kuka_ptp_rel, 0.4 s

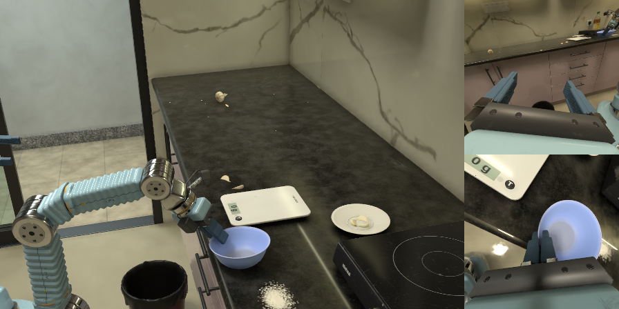R joints 69 -22 11 80 3 68 120, 265 -592 39, 41 -44 -80, -13 -90 42, 7. L joints 8 -22 -24 108 61 85 64, 357 303 45, 56 -82 -7, -80 -52 -31, 94. Torso joints 174. Camera -641 -1221 773, 76 49 -42, 53 -85 -4

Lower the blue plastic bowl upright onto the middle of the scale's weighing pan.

R: PTP_REL {A1 0.19, A2 0.83, A3 0.94, A4 -2.78, A5 -0.55, A6 1.91, A7 0.88}
R: GRIP(0.0)
